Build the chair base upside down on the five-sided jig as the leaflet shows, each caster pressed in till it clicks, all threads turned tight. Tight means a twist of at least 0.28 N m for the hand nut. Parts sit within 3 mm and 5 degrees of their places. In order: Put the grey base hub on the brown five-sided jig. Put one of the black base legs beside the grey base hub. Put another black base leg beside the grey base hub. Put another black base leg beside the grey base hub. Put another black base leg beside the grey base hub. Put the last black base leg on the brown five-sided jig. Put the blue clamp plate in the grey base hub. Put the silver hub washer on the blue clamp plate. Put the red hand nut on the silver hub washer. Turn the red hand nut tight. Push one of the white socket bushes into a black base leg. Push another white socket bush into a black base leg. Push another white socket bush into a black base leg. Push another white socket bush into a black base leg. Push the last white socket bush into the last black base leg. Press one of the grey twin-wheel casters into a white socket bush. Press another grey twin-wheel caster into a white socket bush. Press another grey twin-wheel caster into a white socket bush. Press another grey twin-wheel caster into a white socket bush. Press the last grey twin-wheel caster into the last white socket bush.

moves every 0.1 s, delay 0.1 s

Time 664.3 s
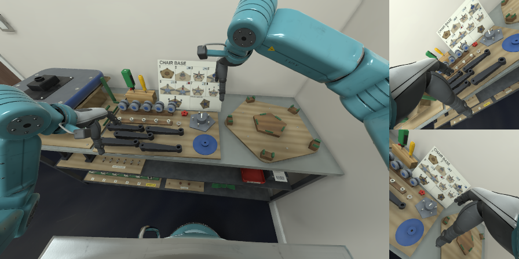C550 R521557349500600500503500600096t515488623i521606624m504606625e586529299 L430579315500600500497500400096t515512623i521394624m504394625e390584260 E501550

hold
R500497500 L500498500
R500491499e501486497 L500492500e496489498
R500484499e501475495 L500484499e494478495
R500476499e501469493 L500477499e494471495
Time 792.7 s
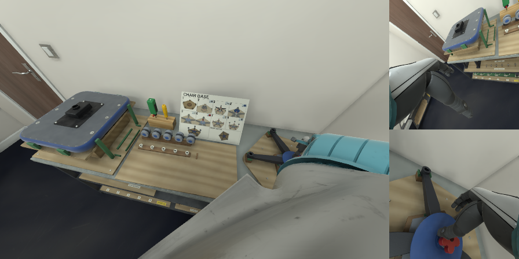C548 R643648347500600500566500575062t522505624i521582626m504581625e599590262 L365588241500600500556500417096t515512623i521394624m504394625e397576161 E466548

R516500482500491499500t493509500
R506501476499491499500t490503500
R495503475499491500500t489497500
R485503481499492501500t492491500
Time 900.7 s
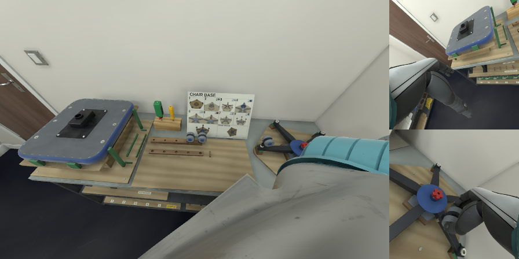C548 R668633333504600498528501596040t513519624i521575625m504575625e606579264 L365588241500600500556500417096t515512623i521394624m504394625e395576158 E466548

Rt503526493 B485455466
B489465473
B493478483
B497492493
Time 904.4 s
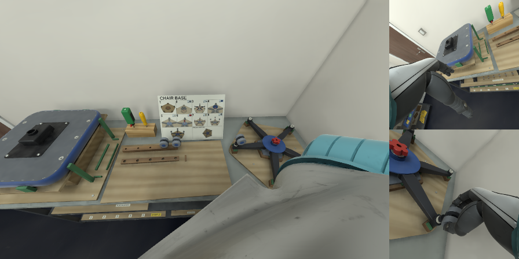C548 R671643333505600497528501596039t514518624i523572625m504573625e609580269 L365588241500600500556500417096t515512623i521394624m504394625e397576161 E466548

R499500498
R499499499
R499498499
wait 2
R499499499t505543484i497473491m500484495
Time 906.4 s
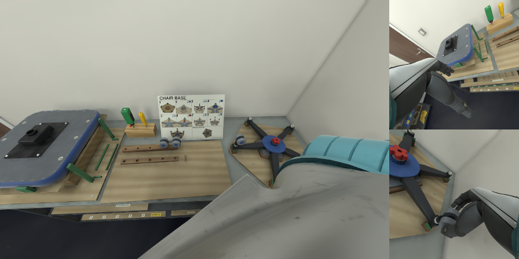C548 R670638332504600497528502596057t515510624i521583625m504583625e609579265 L365588241500600500556500417096t515512623i521394624m504394625e397576161 E466548

R470485523500498500500
R457489531
R448492534501498501500
R445493533501497501500
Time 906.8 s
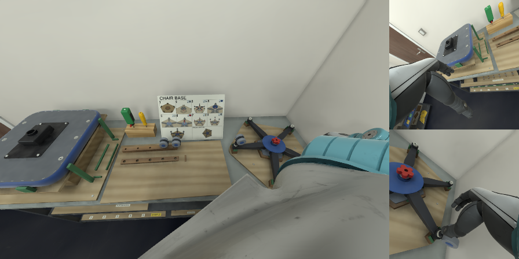C548 R658631341505600497526502596057t515511624i521583625m504583625e607581263 L365588241500600500556500417096t515512623i521394624m504394625e397576161 E466548

R442495530500497501500
R440496527500497501500
R439497523501497501500
R438498520501497501500
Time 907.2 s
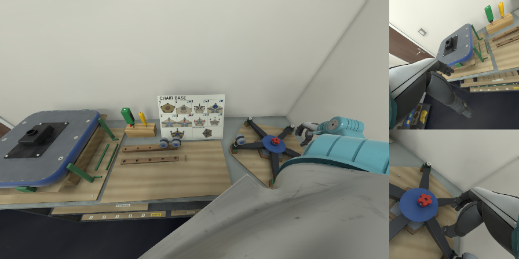C548 R634629354504600498523501597057t515511624i521583625m504583625e603586265 L365588241500600500556500417096t515512623i521394624m504394625e397576161 E466548

R438499518500497501500
R437499516500497501500
R436500514500497501500
R436500512500497501500
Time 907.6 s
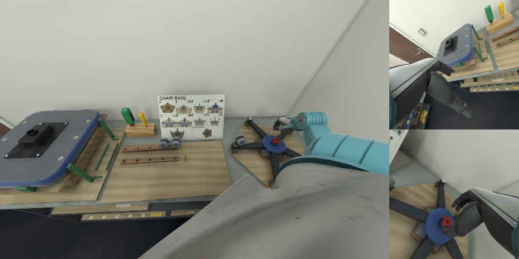C548 R607628362504600498519501598057t515511624i521583625m504583625e597592268 L365588241500600500556500417096t515512623i521394624m504394625e397576161 E466548

R436500511500497501500
R436501511500496501500
R436501511500496501500
R435501510500497501500
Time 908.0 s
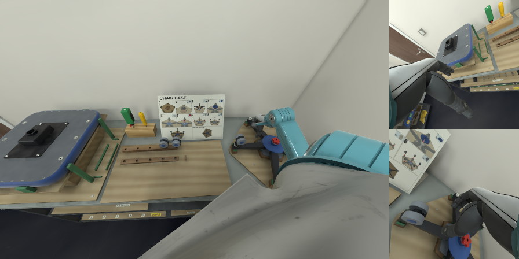C548 R580628367503600498514501599057t515511624i521583625m504583625e588597275 L365588241500600500556500417096t515512623i521394624m504394625e397576161 E466548

R435502510500497501500
R435502510501497501500
R436502510501497501500
R436503509500497501500
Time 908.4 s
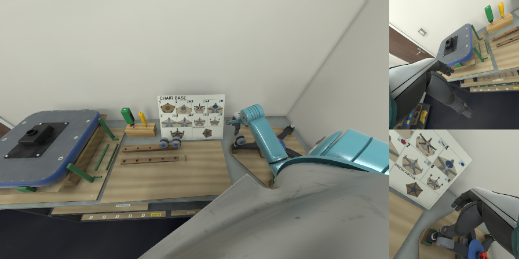C548 R556629371503600499510501599057t515511624i521583625m504583625e576602284 L365588241500600500556500417096t515512623i521394624m504394625e397576161 E466548

R436503509500497501500
R435503509500497501500
R435503508500497501500
R435504507500496501500
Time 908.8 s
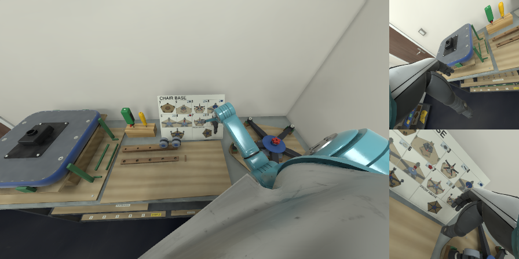C548 R528630375502600499506501600057t515511624i521583625m504583625e559603292 L365588241500600500556500417096t515512623i521394624m504394625e397576161 E466548

R435504505501496501500e461494515
R435504503501497501500e468490519
R435504499500497501500e475485524
R436506496500497501500e475482524
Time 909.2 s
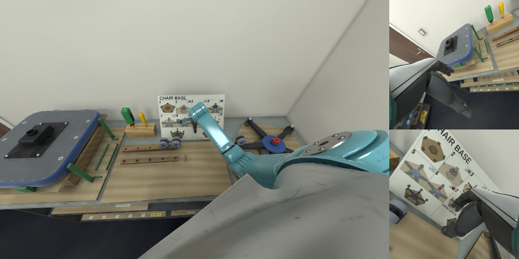C548 R497632378501600500501500600057t515511624i521583625m504583625e543601300 L365588241500600500556500417096t515512623i521394624m504394625e397576161 E466548

R436507492500497501500e473481522
R437507487500497501500e468481516
R441508483500497501500e463485504
R445509479500497501500e460488494
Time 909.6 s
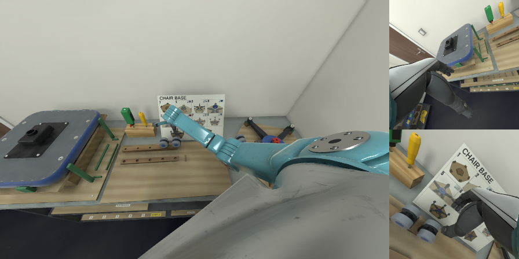C548 R470634375501600500497500600057t515511624i521583625m504583625e531593309 L365588241500600500556500417096t515512623i521394624m504394625e397576161 E466548

R457510480500497501500e468492491
R471509485e478495492
R486507492e490498496
hold
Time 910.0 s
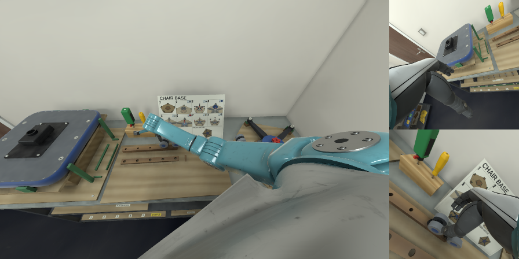C548 R451639367500600500493500600057t515511624i521583625m504583625e517589306 L365588241500600500556500417096t515512623i521394624m504394625e397576161 E466548

hold
hold
R500510499
R500520499
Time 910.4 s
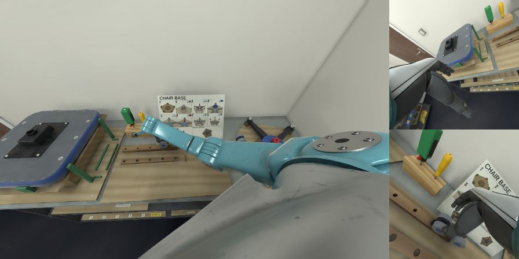C548 R450639367500600500493500600057t515511624i521583625m504583625e516588306 L365588241500600500556500417096t515512623i521394624m504394625e397576161 E466548

R500525499
R500524499
R500521499
R500518500e497495504
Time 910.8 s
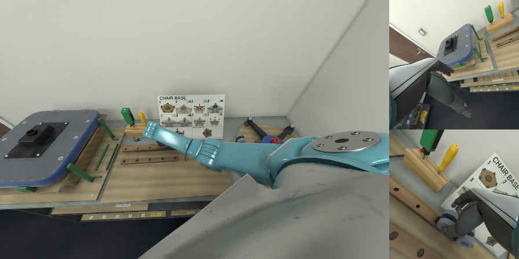C548 R450648366500600500493500600057t515511624i521583625m504583625e514588304 L365588241500600500556500417096t515512623i521394624m504394625e397576161 E466548

R500510501
hold
R500501500
hold
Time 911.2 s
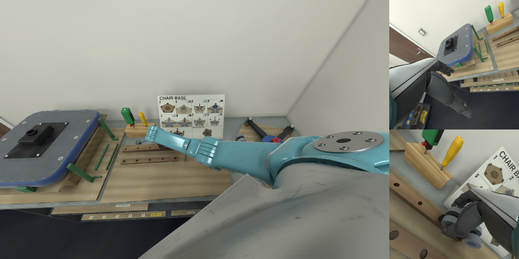C548 R450653366500600500493500600057t515511624i521583625m504583625e513587305 L365588241500600500556500417096t515512623i521394624m504394625e397576161 E466548

hold
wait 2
Rt500506500i500495500m500494500
Rt500511500i500489500m500489500
Rt500512500i500488500m500488500
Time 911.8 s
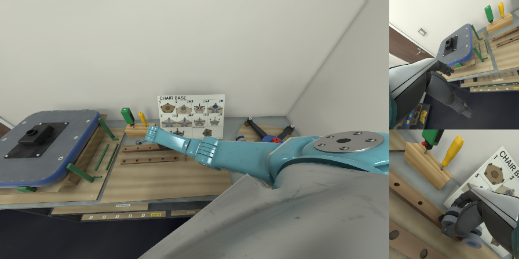C548 R450653366500600500493500600051t515513624i521580626m504580625e513587306 L365588241500600500556500417096t515512623i521394624m504394625e397576161 E466548

Rt500502500i500498500m500499500
Rt501511498i500495499m500499499
Rt501522495i500489497m500496498
Rt502526494i499485497m500492498
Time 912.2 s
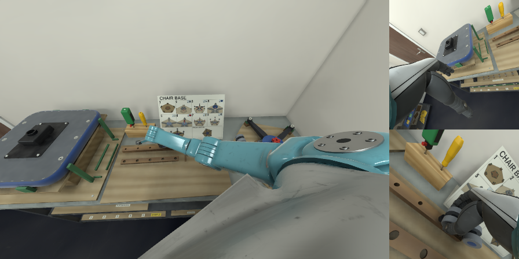C548 R450653366500600500493500600042t515518624i521575626m504576625e513587306 L365588241500600500556500417096t515512623i521394624m504394625e397576161 E466548

Rt502523494i499485496
R500495500t502525494i499482496m500489497
R500487500
R500481500
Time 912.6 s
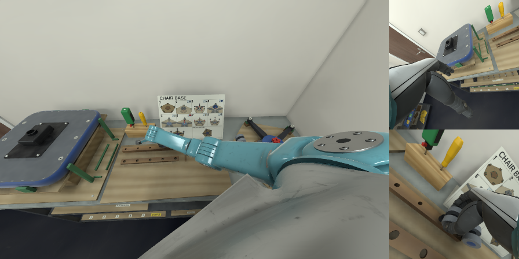C548 R450652366500600500493500600040t515519624i521575625m504575625e514587306 L365588241500600500556500417096t515512623i521394624m504394625e397576161 E466548

R500478500
R500472500
R500464501
R505461502
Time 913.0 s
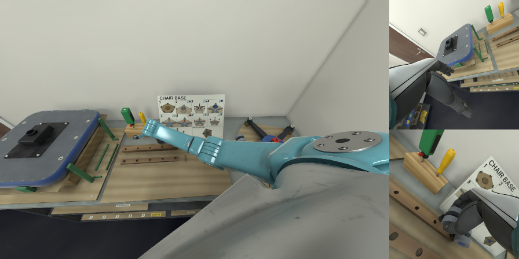C548 R450641366500600500493500600040t515519624i521574625m504575625e516588307 L365588241500600500556500417096t515512623i521394624m504394625e397576161 E466548

R514464503
R529472506500501499500
R546479509500502499500e538508510
R558485511500503499500e547509509
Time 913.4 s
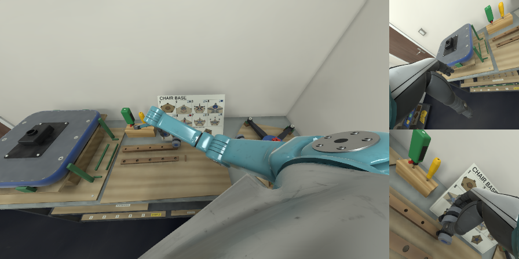C548 R458628368500600500494500600040t515519624i521574625m504575625e523589309 L365588241500600500556500417096t515512623i521394624m504394625e397576161 E466548

R563490512500503499500e550508506
R564494513499503499500
R564497513499503499500
R564499513500504500500
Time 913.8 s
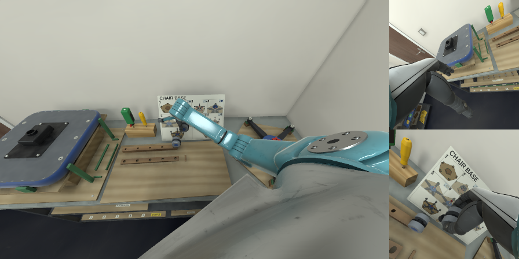C548 R485624373501600500498500600040t515519624i521574625m504575625e544593312 L365588241500600500556500417096t515512623i521394624m504394625e397576161 E466548

R564500513500504500500
R564501513500503499500t501526493
R563502513500503499500e548490494
R563503512500503499500
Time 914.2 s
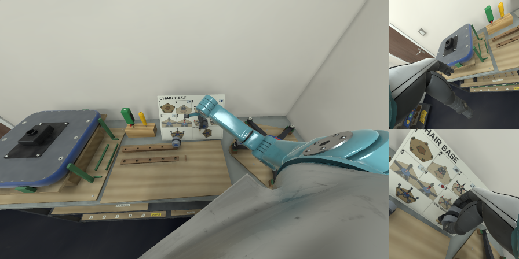C548 R512624378501600500503500600040t515519624i521574625m504575625e565592310 L365588241500600500556500417096t515512623i521394624m504394625e397576161 E466548

R564503513500503499500
R564504513500503499500
R564505513500504499500
R564505512500504499500
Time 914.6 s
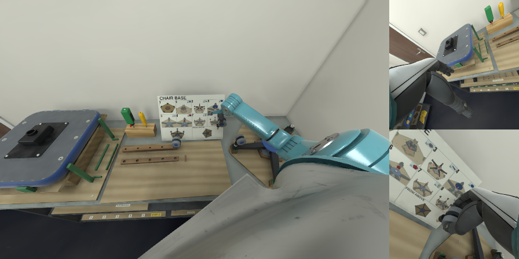C548 R536625383502600500507500600040t515519624i521574625m504575625e583587306 L364588241500600500556500417096t515512623i521394624m504394625e397576161 E466548

R563505512500503499500
R563506513500503499500
R564506513500503499500
R564506512500503499500
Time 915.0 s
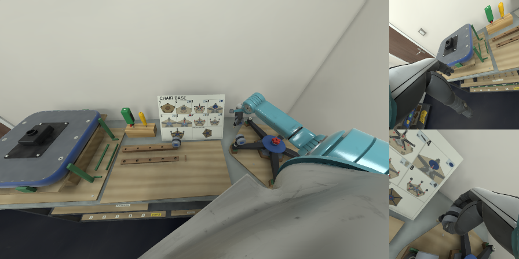C548 R566628389503600499512500599040t515519624i521574625m504575625e596580301 L365588241500600500556500417096t515512623i521394624m504394625e397576161 E466548

R563507512500503499500
R563508512500503499500
R562507513500504499500
R554506511500503499500
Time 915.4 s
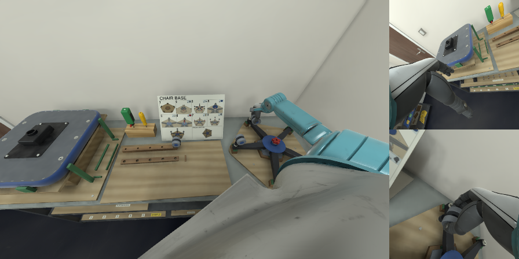C548 R593631394503600499516501599040t515519624i521574625m504575625e601575300 L365588241500600500556500417096t515512623i521394624m504394625e397576161 E466548

R542505508500502499500
R526504505
R511501502
hold
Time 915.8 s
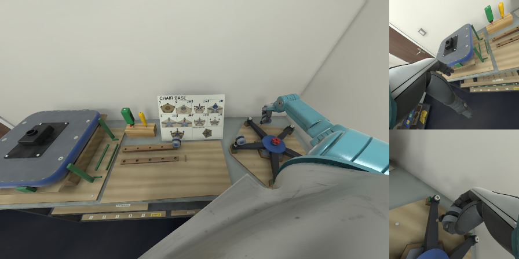C548 R609633397504600498519501598040t515519624i521574625m504575625e601571303 L364588241500600500556500417096t515512623i521394624m504394625e397576161 E466548

hold
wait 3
R499500500
hold
hold
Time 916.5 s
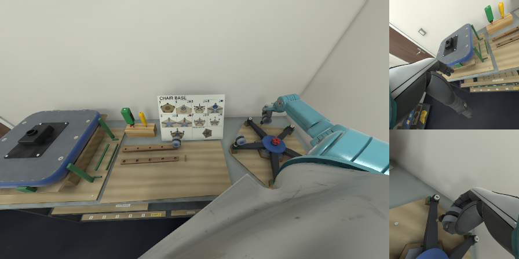C548 R609633397504600499519501598040t515519624i521574625m504575625e601571303 L365588241500600500556500417096t515512623i521394624m504394625e397576161 E466548

hold
B498497504
B491488514
B482476528
B474465541
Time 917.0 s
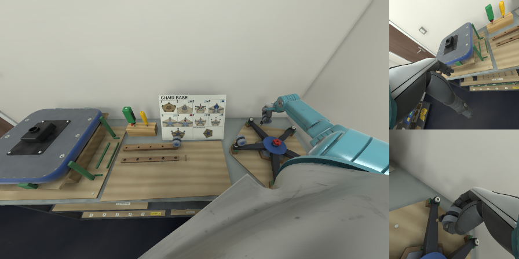C548 R609633397504600499519501598040t515519624i521574625m504575625e602571302 L365589241500600500556500417096t515512623i521394624m504394625e396576162 E466548

B470457550
B468454553
B469456551
B473462544
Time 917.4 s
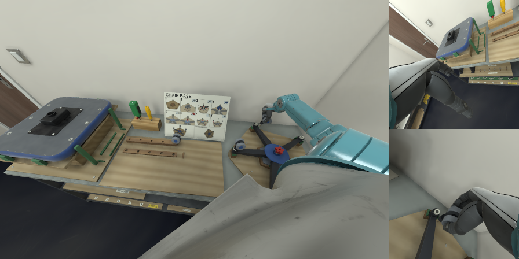C548 R609633397504600499519501598040t515519624i521574625m504575625e600571301 L364588241500600500556500417096t515512623i521394624m504394625e392576163 E466548

B480472533
B489485518
hold
hold
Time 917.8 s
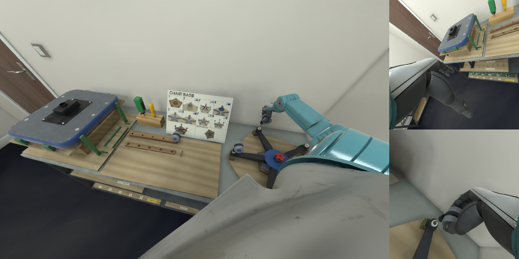C548 R608634397504600498519501598040t515519624i521574625m504575625e600571303 L364588241500600500556500417096t515512623i521394624m504394625e396576161 E466548

hold
hold
hold
hold
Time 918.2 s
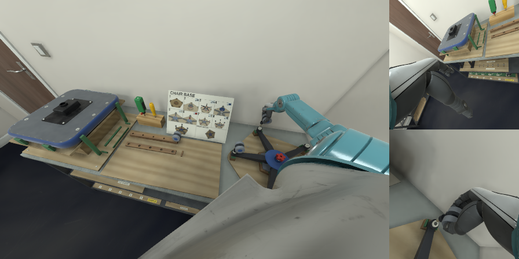C548 R609633397504600499519501598040t515519624i521574625m504575625e601571303 L364588241500600500556500417096t515512623i521394624m504394625e396576161 E466548

hold
hold
hold
R503503498
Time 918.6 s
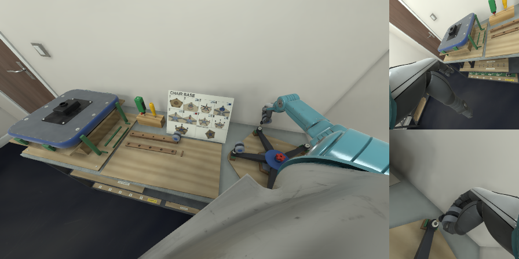C548 R609633397504600499519501598040t515519624i521574625m504575625e601571303 L365588241500600500556500417096t515512623i521394624m504394625e397576161 E466548

R505506497499500500500
R505508497
R502508499
R500509500
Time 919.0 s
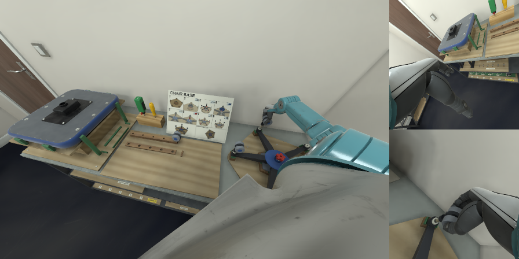C548 R611636396504600498519502598040t515519624i521574625m504575625e601572303 L364588241500600500556500417096t515512623i521394624m504394625e397576161 E466548

R499508500
R500505500
R500502500
hold
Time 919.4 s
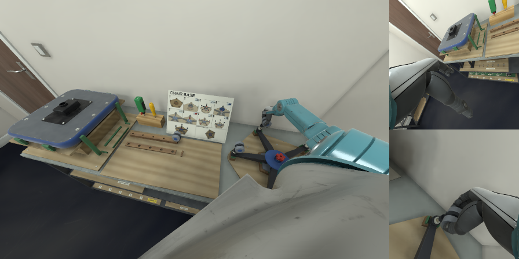C548 R610639396504600498519501598040t515519624i521574625m504575625e600573303 L365588241500600500556500417096t515512623i521394624m504394625e397576161 E466548

hold
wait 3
R501499500
hold
hold
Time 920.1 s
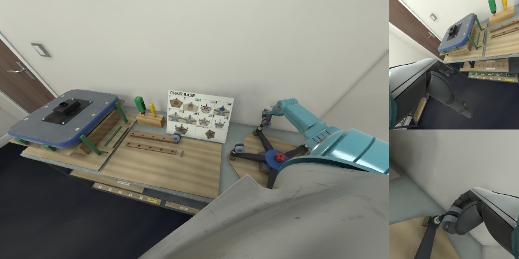C548 R610639396504600498519502598040t515519624i521574625m504575625e600573303 L365588241500600500556500417096t515512623i521394624m504394625e397576161 E466548

hold
R500504500t504540486i500474493m501485496
R500507500t506551475i499466487m501481493
R500509500t506552475i499465487m501480493
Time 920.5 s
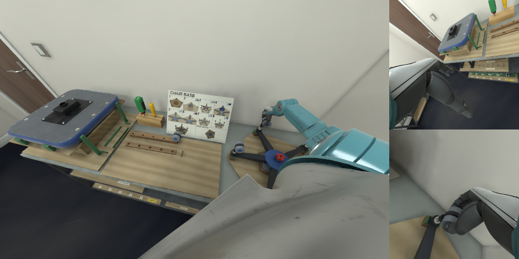C548 R611639396504600498519501598040t515519624i521574625m504575625e599573304 L365588241500600500556500417096t515512623i521394624m504394625e397576161 E466548

R500509500t506553473i500464486m501479492
R500509500i505463486m502479493
R500509500
R501512499
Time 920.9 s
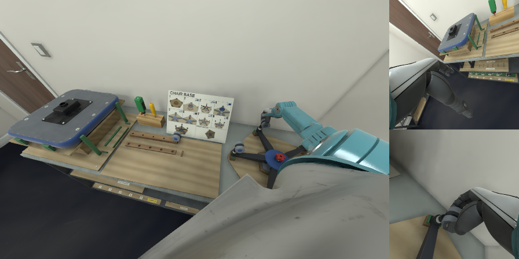C548 R611643397504600498519501598039t515520624i520573625m505574625e598575305 L365588241500600500556500417096t515512623i521394624m504394625e397576161 E466548

R501516499
R501517498
R502517498
R502513498
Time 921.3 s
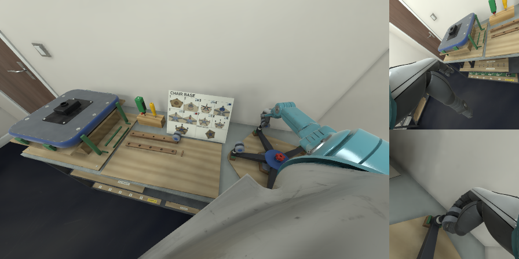C548 R611643398504600499519500598039t514519624i518573625m504573625e597575306 L365588241500600500556500417096t515512623i521394624m504394625e397576162 E466548

R501508497
R501504498
R502501498
R502499498
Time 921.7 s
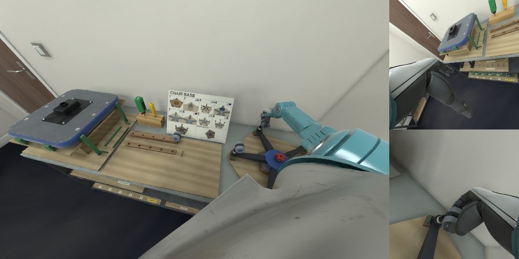C548 R610643397504600498519501598039t514519624i518573625m504573625e597575305 L365588241500600500556500417096t515512623i521394624m504394625e397576161 E466548

R502497499
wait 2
Rt503531491i501481495m500490497
Rt499500500i500499500m500499500
Rt500499500i500501500m500501500
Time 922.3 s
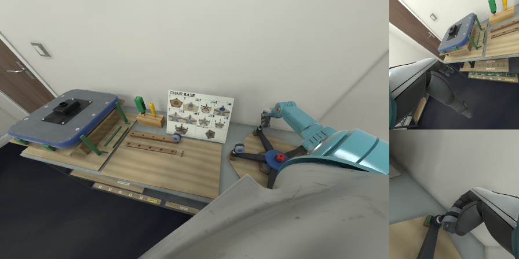C548 R610643396504600498519501598040t515518624i519573625m504573625e598575304 L365588241500600500556500417096t515512623i521394624m504394625e397576161 E466548

Rt500499500i499501500m500501500
Rt500499500i499501500m500502500
Rt500498500i499502500m500502500
R500500499t500492500i501508500m500508500
